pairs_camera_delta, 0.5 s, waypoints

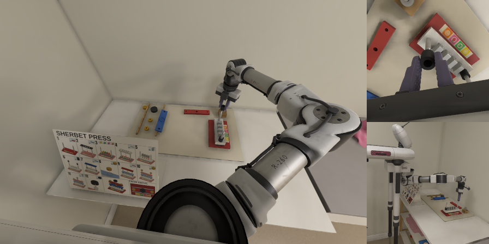R 223 -88 715, 0 64 77, 76 50 -42, 22. Base. Head 7 50. Camera 1462, 0 -64 -77

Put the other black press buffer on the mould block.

position x=-1 y=+6 z=+6 grip=-22 | base forward=+0 left=+0 turn_left=+0.0
